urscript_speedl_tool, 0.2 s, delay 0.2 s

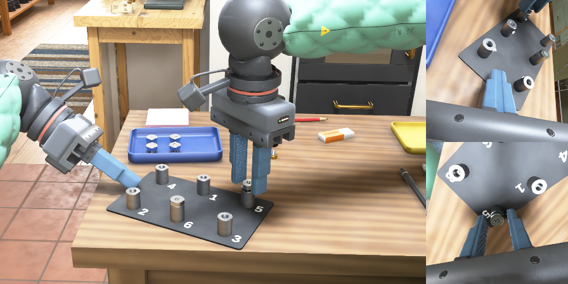R 53 364 643, 0 100 0, -62 0 78, 29. L -112 388 679, 80 58 -15, 2 -28 -96, 0. Camera 1227, 1 43 90, 100 -1 0

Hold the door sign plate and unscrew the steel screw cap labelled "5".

speedl(in_tool([0.000, 0.000, 0.000, 0.00, 0.00, 0.00]), a=5) # right
rq_move(254) # right
speedl(in_tool([0.000, 0.000, 0.000, 0.00, 0.00, 0.00]), a=5) # left
rq_move(255) # left
